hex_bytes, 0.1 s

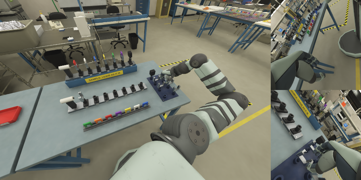R 213 477 485, 1 100 -1, -47 1 88, 35, tips 13 15 104, 17 63 105, 3 63 105, -10 64 102. L -459 443 -282, -2 99 -12, -20 -12 -97, 30, tips 13 -18 104, 17 -60 105, 3 -60 105, -11 -61 103. Base. Head -41 50. Camera 602, 0 77 64, 100 0 0

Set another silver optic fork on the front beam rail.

82982486180080080090E800800800800800800800800800800800800800800800800800800A24800800800800800800800800800800800800800800800800800
